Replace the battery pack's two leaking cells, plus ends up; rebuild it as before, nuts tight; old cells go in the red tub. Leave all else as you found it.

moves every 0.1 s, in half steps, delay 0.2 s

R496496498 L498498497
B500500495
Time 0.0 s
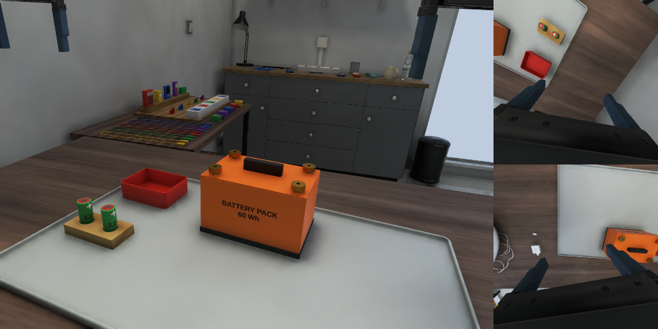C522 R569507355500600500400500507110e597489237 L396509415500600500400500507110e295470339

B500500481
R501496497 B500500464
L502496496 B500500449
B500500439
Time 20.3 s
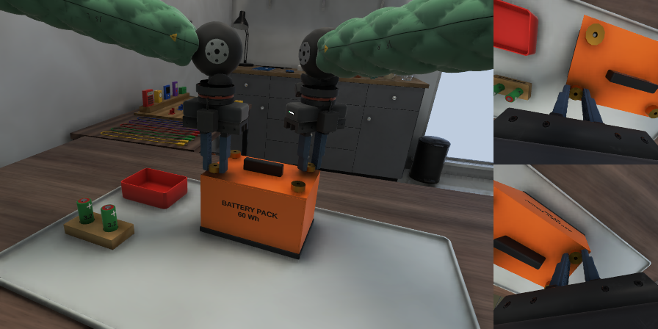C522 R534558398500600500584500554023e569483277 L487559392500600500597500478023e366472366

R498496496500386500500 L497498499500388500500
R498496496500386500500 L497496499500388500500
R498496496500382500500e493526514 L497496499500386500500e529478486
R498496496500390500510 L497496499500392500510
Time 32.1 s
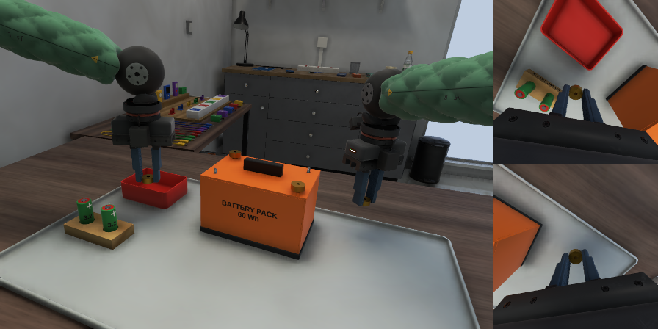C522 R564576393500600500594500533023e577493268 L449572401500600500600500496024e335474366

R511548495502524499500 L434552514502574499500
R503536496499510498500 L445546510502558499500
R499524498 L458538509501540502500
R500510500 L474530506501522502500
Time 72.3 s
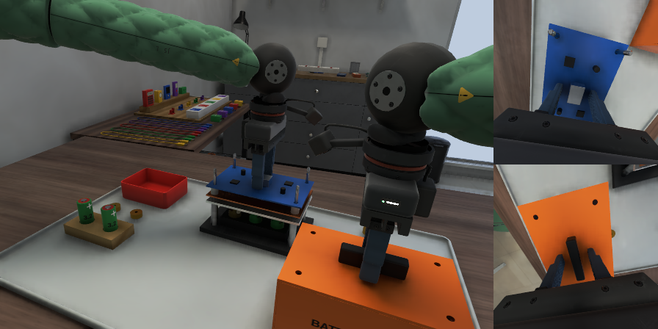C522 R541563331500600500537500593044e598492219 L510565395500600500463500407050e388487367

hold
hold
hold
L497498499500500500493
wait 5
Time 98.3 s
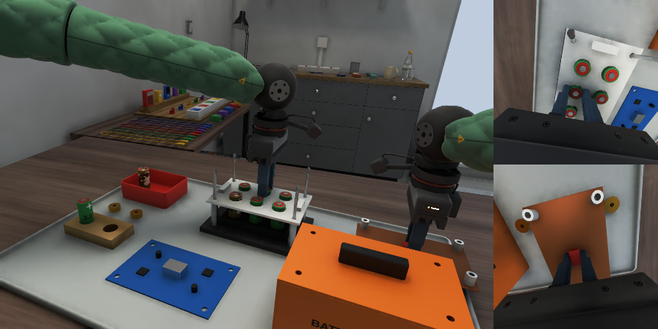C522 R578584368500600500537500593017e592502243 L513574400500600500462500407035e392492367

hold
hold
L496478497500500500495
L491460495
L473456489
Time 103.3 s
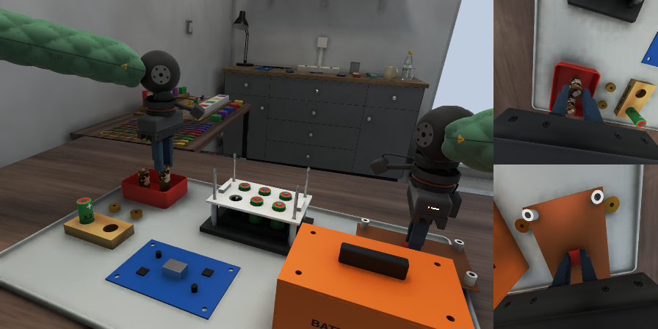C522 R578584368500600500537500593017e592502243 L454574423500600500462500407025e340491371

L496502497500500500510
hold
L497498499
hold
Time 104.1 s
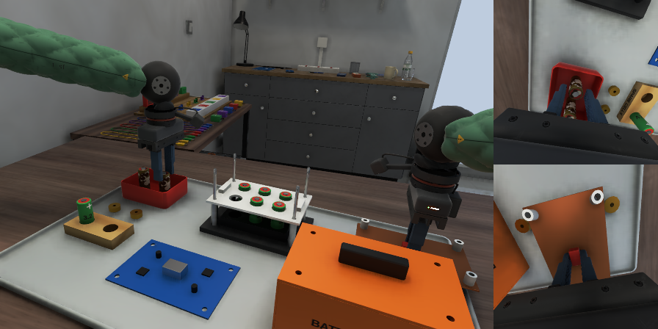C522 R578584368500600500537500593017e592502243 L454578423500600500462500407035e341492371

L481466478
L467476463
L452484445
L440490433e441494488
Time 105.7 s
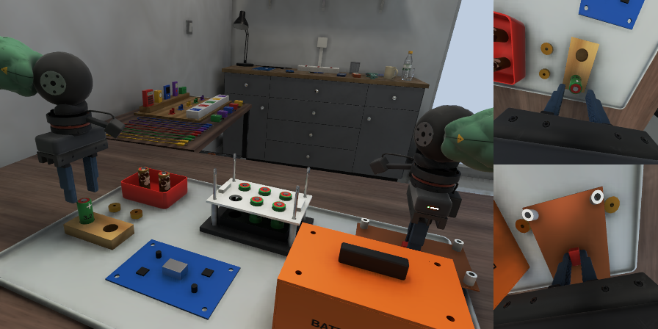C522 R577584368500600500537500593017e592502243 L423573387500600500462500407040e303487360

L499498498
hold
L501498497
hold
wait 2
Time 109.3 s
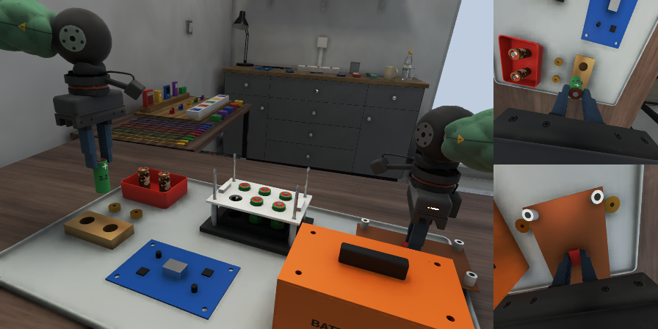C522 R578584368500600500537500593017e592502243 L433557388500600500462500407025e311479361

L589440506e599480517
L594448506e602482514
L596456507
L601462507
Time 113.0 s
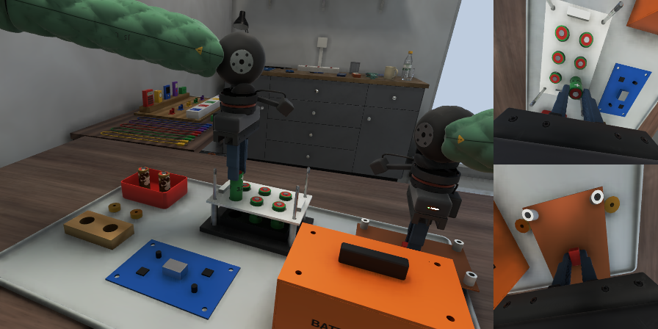C522 R578584368500600500537500593017e592502243 L497562393502600501462502407025e373482368

L497508499
L497508499
L497508499
L497508499
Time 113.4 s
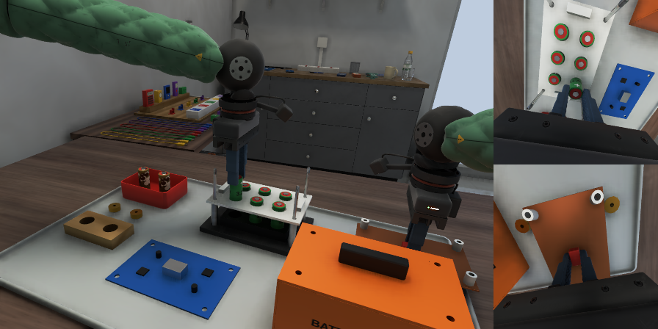C522 R578584368500600500537500593017e592502243 L497565393502600501462502407025e374483369

L497508499
L496508497
L496508497
L497508499
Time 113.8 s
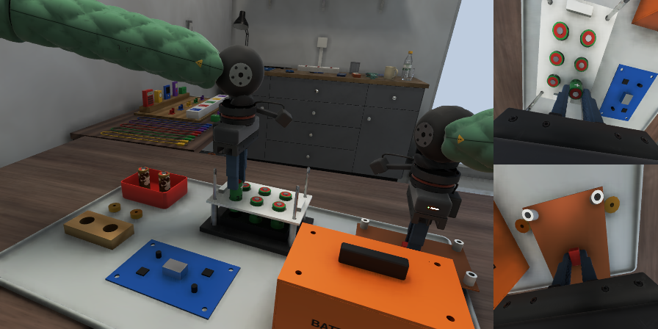C522 R578584368500600500537500593017e592502243 L498567394502600501462502407025e374484369

L497508499
L497508499
L497508499
L499506498
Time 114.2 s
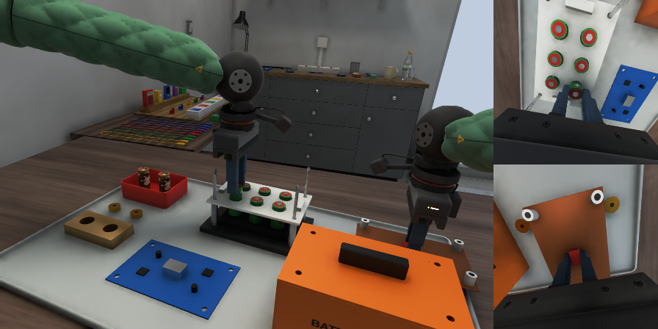C522 R578584368500600500537500593017e592502243 L497570393502600501462502407025e374486369

L499506498
L497508499
L497508499
L497506499
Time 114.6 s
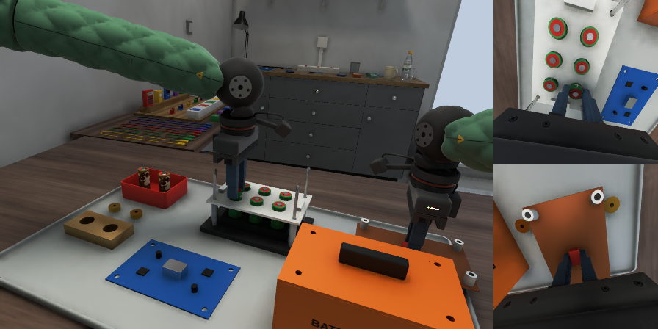C522 R578584368500600500537500593017e592502243 L498572393502600501462502407025e375487369

L497502499
L496500497501500502515
hold
hold
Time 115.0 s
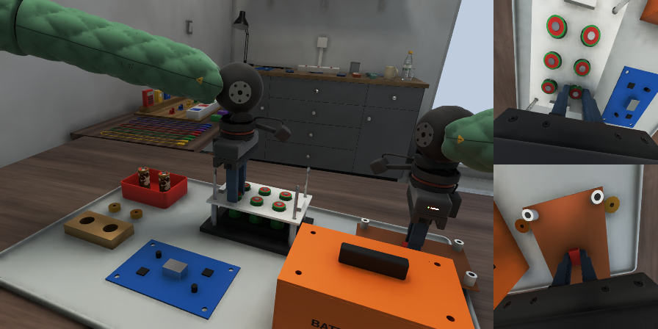C522 R578584368500600500537500593017e592502243 L498574394502600501462502407025e375488370

hold
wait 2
R497470499 L497474499
R497444499 L497450499
R496416500 L497426499
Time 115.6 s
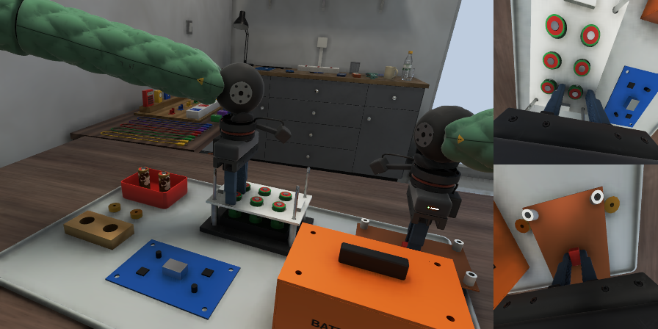C522 R578584368500600500537500593017e592502243 L497574393501600502462502407040e375488370

R489408501 L496422497500500500510e510478493
R473408508 L496426495e512476492
R453414518 L492436493
R429428527e473474550 L483456477
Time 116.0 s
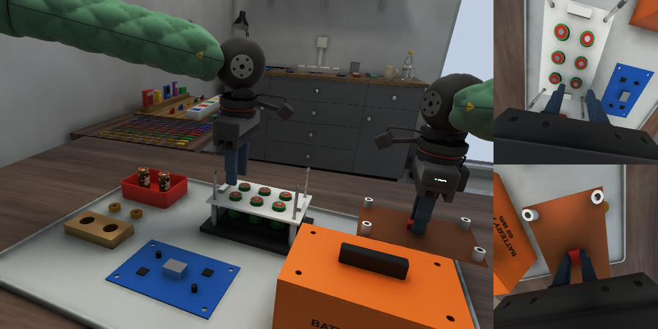C522 R577570368500600500537500593017e592497242 L497562393501600502462502407040e374482368

R411440536e467476562 L472470460
R403456537e464482568 L456490439
R398468537e462488569 L447506426
R395480539e457492573 L444526418
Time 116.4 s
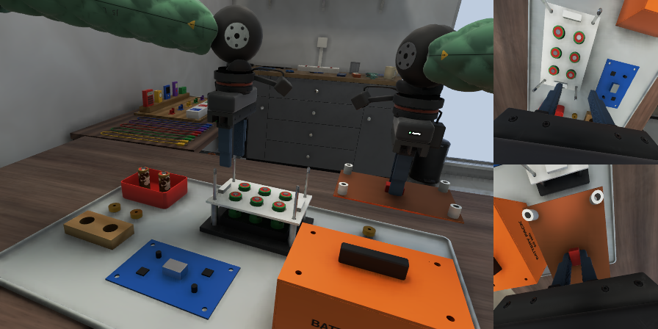C522 R563555373500600500537500593017e588489249 L494552389501600502462502407050e369476367

R395484541 L445540417498500501500
R394490542 L447556421
R397496540 L454564431
R403502537 L462572443498500501500e492534511
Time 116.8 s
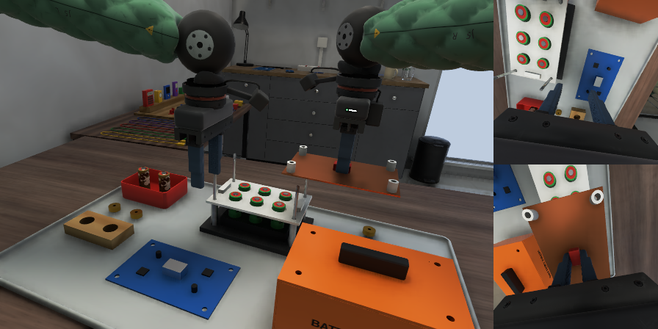C522 R542551382500600500537500593017e580486261 L483557372501600502462502407050e359474367

R412504533 L468574456e496536511
R422506528 L477572466498500501500e503542512
R438506523 L485564478e510544511
R453506518 L492552488e513538509
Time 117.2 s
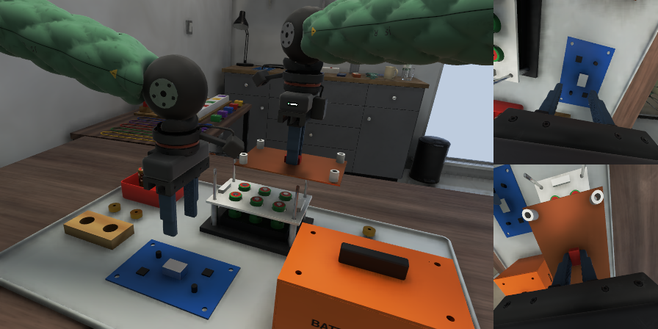C522 R521552390500600500537500593017e571485274 L475572360500600501462501407050e354479369

R468508511 L495538494
R484504503 L498520496
R493498499
L499496498
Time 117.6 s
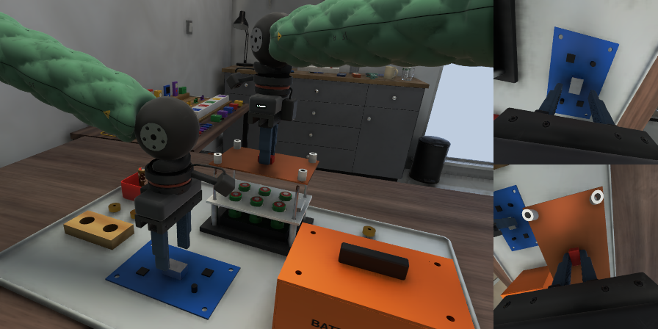C522 R511554395500600500537500593017e566486280 L473584358500600500462500407050e355484370

hold
hold
hold
R499496498 L500498500
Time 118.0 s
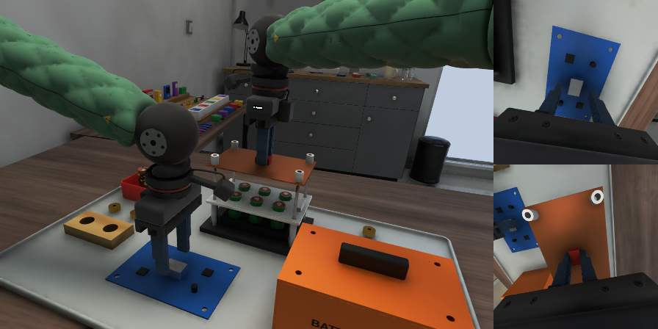C522 R510555395500600500537500593017e566486281 L473585357500600500462500407050e355485370

R501498497 L502498499
hold
hold
R497494499
hold
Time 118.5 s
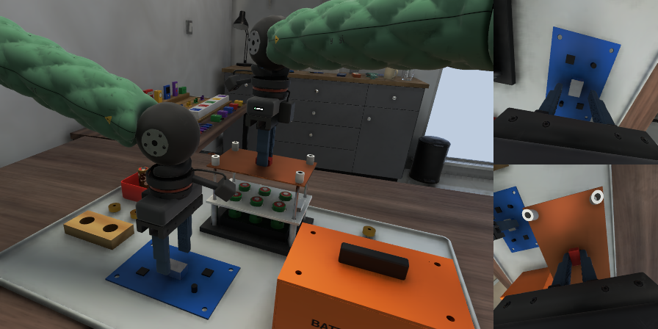C522 R511555395500600500537500593017e566486281 L473585357500600500462500407050e356485370

R497494499500502500500
R497496499
R497498499
R496504497
R496506497
R499508498
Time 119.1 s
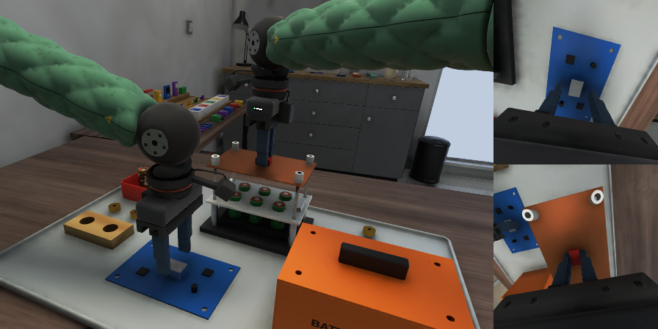C522 R511555395500600500538500592017e566486281 L473585357500600500462500407050e356485370

R499506498
R499506498
R497506499
R497506499
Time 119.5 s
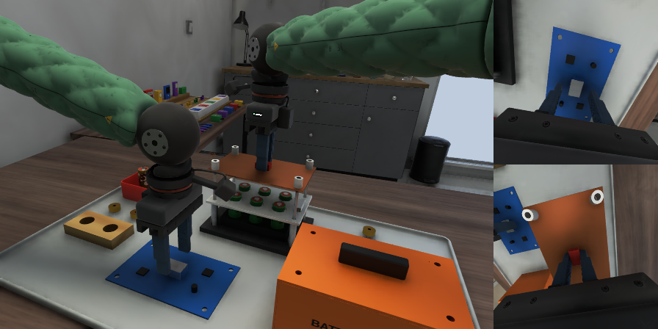C522 R511558395500600500538500592017e566488281 L473585357500600500462500407050e356485370

R499506498
R499506498
R499510498
R499512498
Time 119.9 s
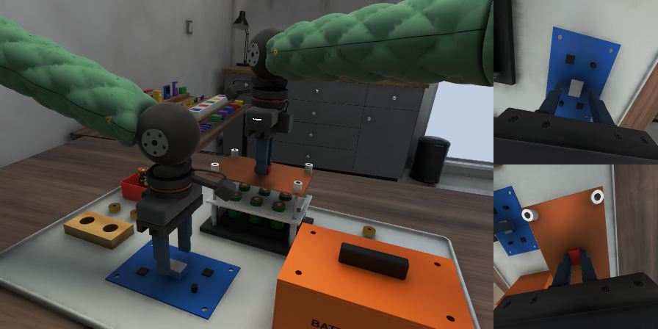C522 R510560395499600500538500593017e566489281 L473585357500600500462500407050e356485370

R499496498500500500500
hold
hold
hold
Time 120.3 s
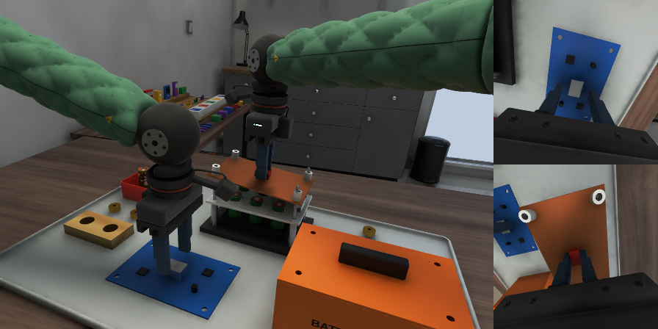C522 R511562395499600500538500593018e566490281 L473586357500600500462500407050e356485371

hold
hold
R499494498499500498500
R499496498
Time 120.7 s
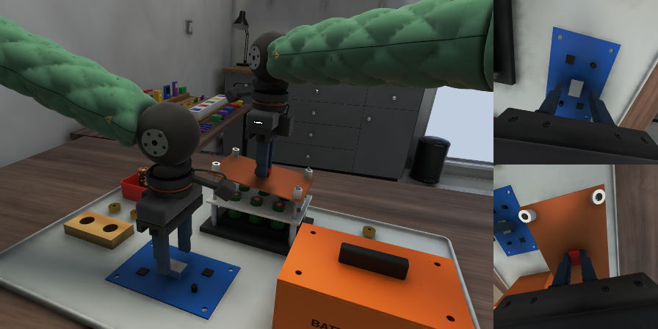C522 R511561395499600500538500593017e567490281 L473585357500600500462500407050e356485370

R499496498501500497500
R497496499
hold
hold
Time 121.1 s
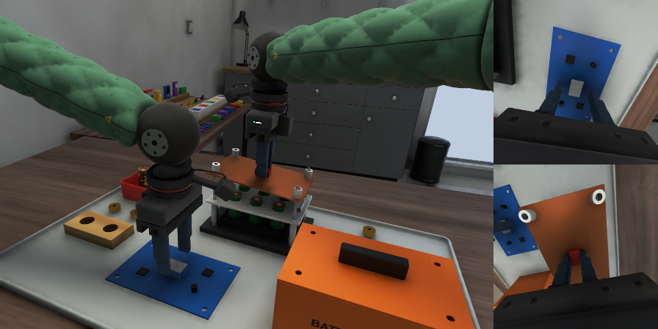C522 R511561395500600500538500593017e566489281 L473585357500600500462500407050e356485370

R496496497
R497496495
hold
hold
R501494497
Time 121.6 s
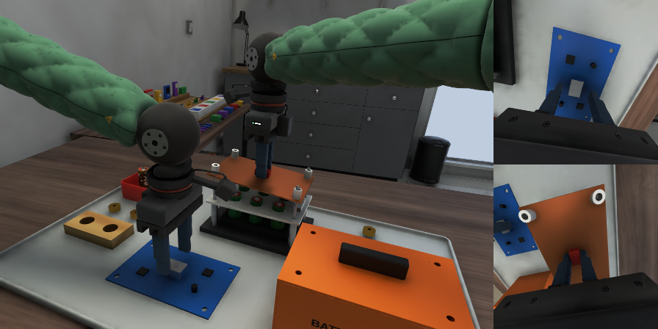C522 R511561395500600500538500593017e566489281 L473585357500600500462500407050e356485370

hold
R502494499
hold
R502494499
hold
R500496500
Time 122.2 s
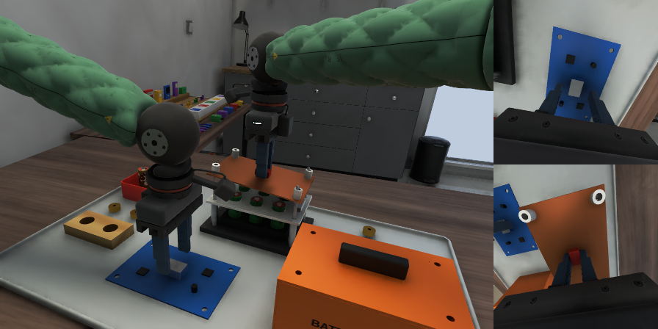C522 R511561395500600500538500593017e566489281 L473585357500600500462500407050e356485370

hold
R499496498
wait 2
R499498498
R499502498
R499506498
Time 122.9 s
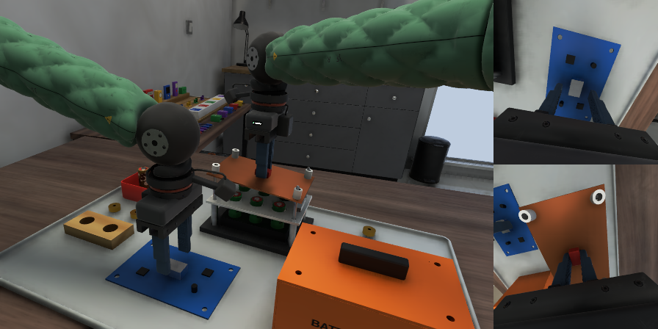C522 R511561395500600500538500593017e566489281 L473585357500600500462500407050e356485370

R499508498
R499508498
R501506497
R501506497
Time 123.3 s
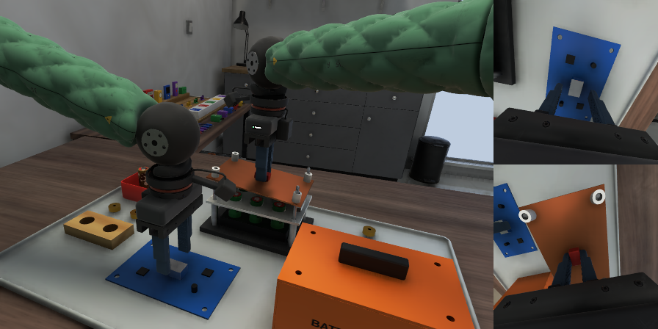C522 R511563395500600500538500593017e566490281 L473585357500600500462500407050e356485370

R501508497
R499496498
R499492498
hold
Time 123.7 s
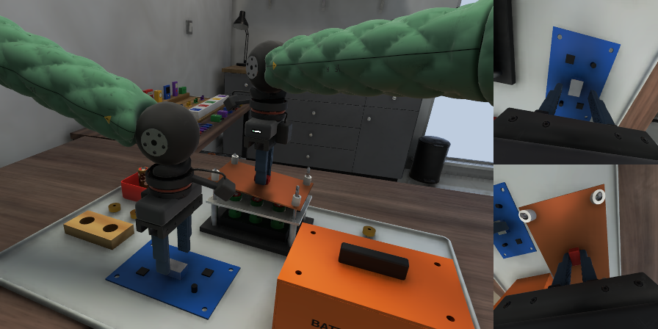C522 R511565395500600500538499593018e567491281 L473585357500600500462500407050e356485370

hold
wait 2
R499488498
R499482498498500501500
R499482498
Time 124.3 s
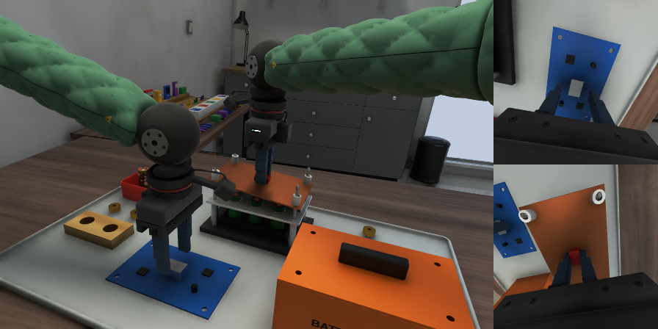C522 R511564395500600500538500593017e566491281 L473585357500600500462500407050e356485370

hold
hold
hold
hold
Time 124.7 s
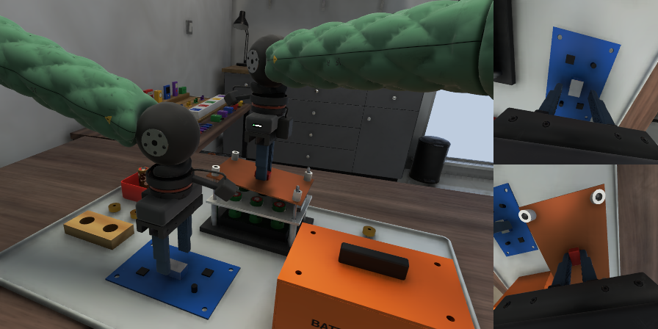C522 R511562395500600499538501593017e566490282 L473585357500600500462500407050e356485370

hold
R497496499
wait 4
R498494496498502492500
R498496496495502485500
R497500499496500486500
R497504499
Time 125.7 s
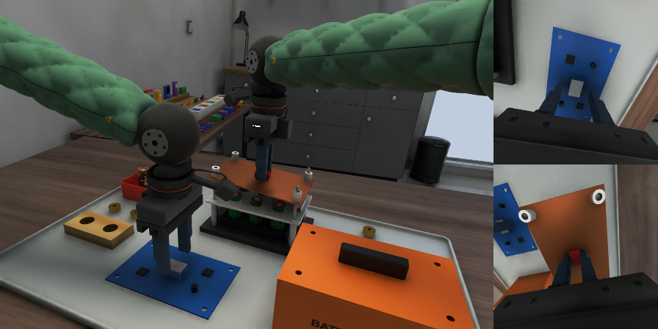C522 R511563395500600499538500593017e566490282 L473585357500600500462500407050e356485370

R499506498
R499508498
R499508498
R498508496
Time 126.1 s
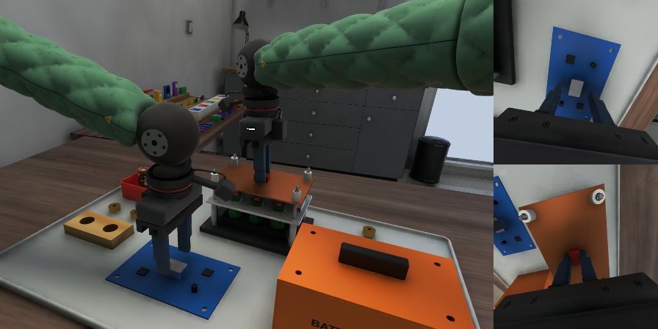C522 R511564395508600497538500592017e563489284 L473585357500600500462500407050e356485371

R496506497
R497506499
R499506498
R499506498
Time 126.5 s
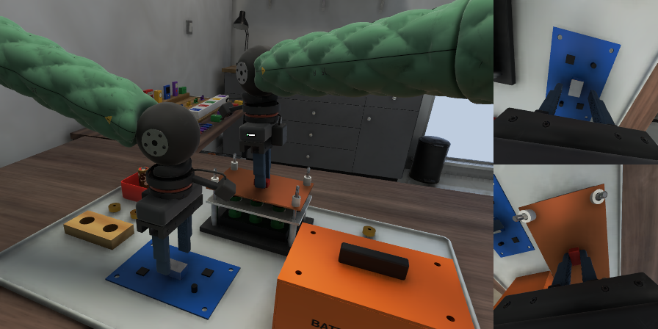C522 R511567395508600497538500592017e564490284 L473585357500600500462500407050e356485370

R499506498
R497506499
R497504499
R497498499500500500527
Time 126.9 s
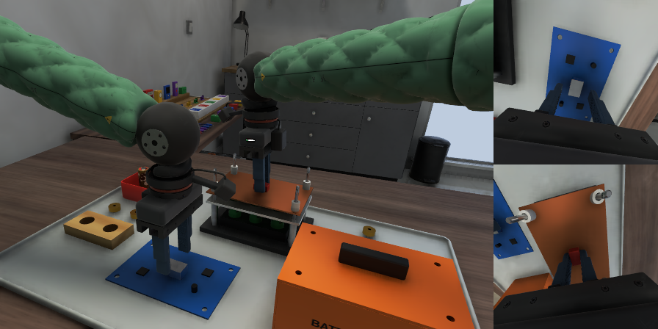C522 R511569395508600497538500592017e564492285 L473585357500600500462500407050e356485370

R499498498
R499496498
hold
hold
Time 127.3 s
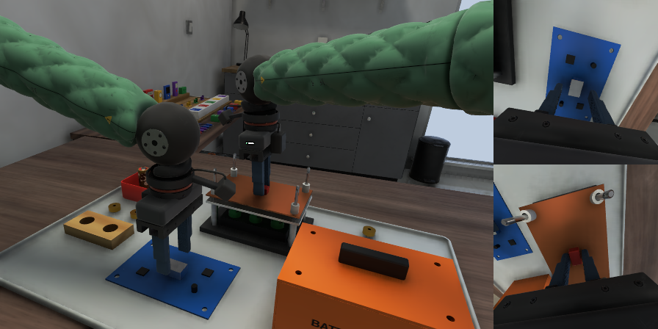C522 R510570395508600497538500592034e564492285 L473585357500600500462500407050e356485370

hold
R499474498
R499450498
R497426499e487474506
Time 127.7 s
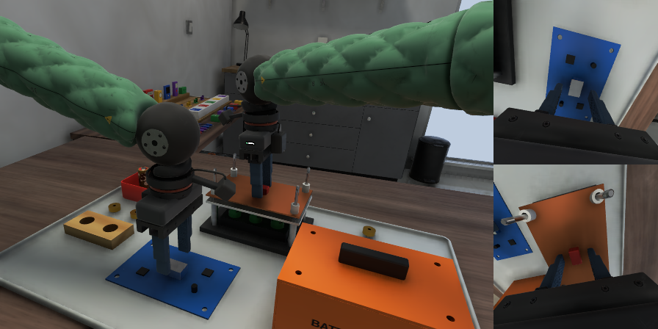C522 R511570395508600497538500592044e564492285 L473585357500600500462500407050e356485370

R499420494
R504426485
R512440470
R525454446501500502500
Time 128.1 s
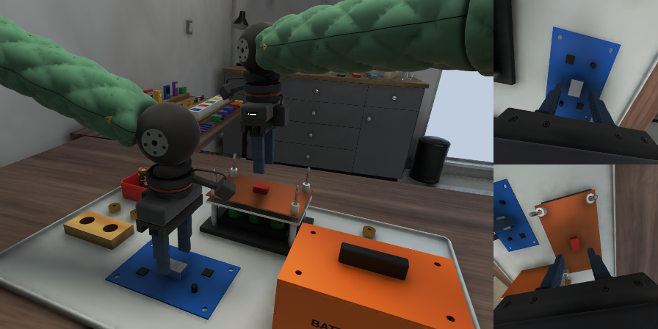C522 R511555394508600497538500592044e563486283 L473585357500600500462500407050e356485370

R535466424
R543484409502500504500
R545492403e556504422
R546502401500500504500
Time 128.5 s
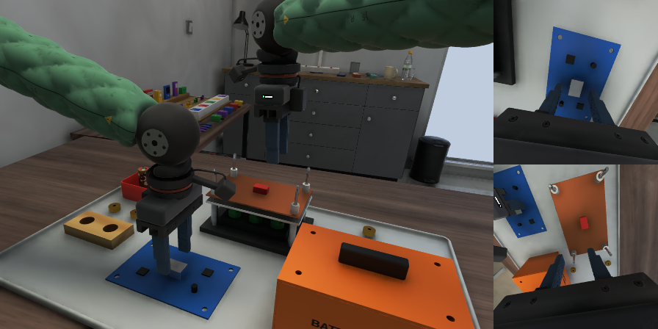C522 R517547382507600498538499592044e571481273 L473585357500600500462500407050e356485371

R543506400500500504500
R545512399500500504500
R543514404
R542516407500500504500e540524417
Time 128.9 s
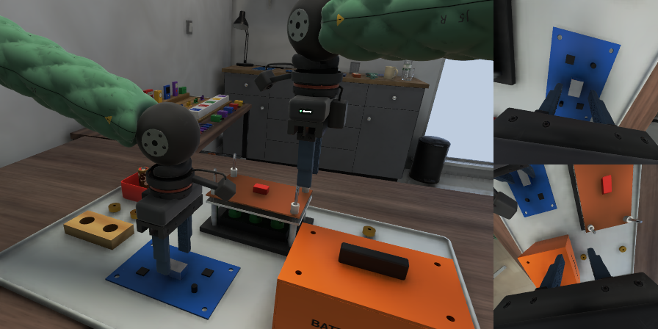C522 R527548361504600499538499592044e584482253 L473585357500600500462500407050e356485371

R538516411e536522417
R533514420501500502500e529526426
R526514434501500502500e521524441
R523510449
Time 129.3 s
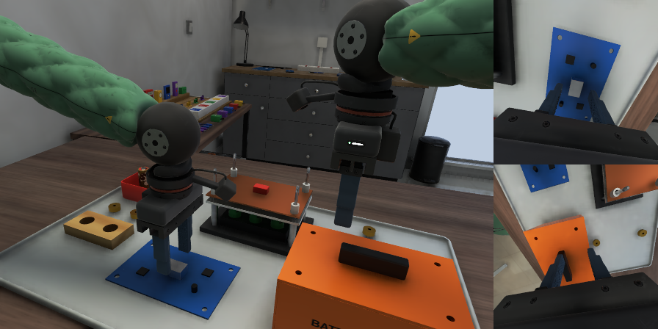C522 R536552341501600500538499593044e594487232 L473585357500600500462500407050e356485371

R517508461
R507502477
R500498491
hold
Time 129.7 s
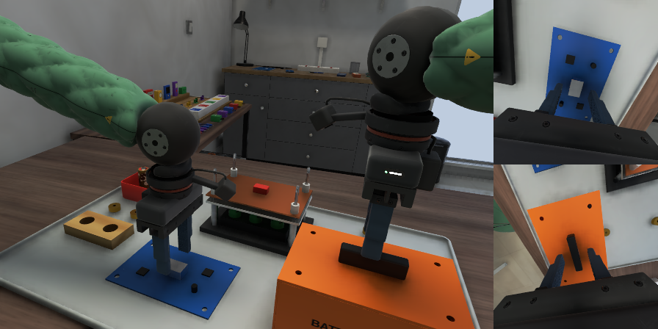C522 R541555331500600501538499592044e598490219 L473585357500600500462500407050e355486371

hold
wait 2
R499500498500498500500 L497498499
R499504498 L497502499
R502506499498498501500 L497506499
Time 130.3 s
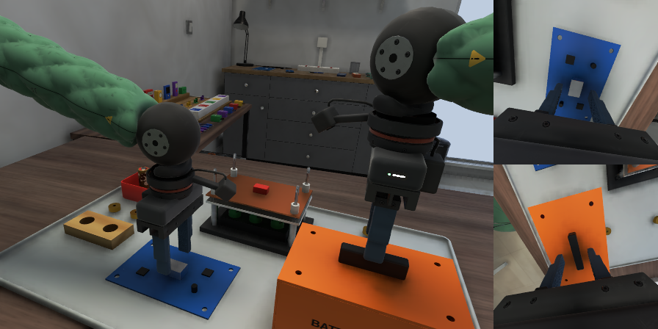C522 R541555331500600500538500593044e598491218 L474585357500600500462500407050e356486371

R502506499 L499506498
R499508498 L499506498
R497508499 L497506499
R497508499 L497506499
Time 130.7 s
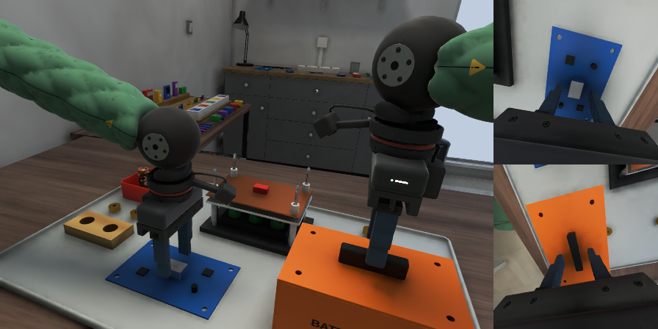C522 R542557331500600499537501593044e598492218 L473587357500600500462500407050e356486371

R497508499 L497506499
R497508499 L497506499
R497508499 L497506499
R497508499 L497506499
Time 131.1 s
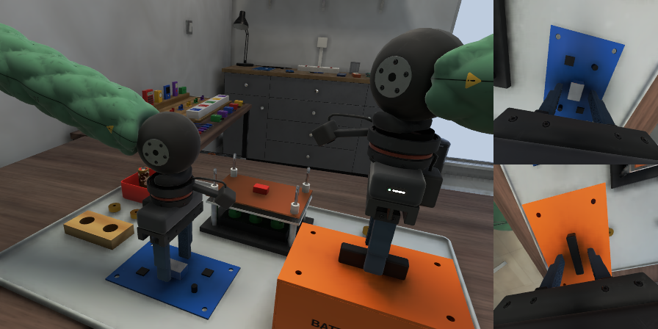C522 R541560331500600499537501593044e598493219 L473589357500600500462500407050e356487371

R497508499 L497506499
R496508497 L499506498
R496504497
R499500498
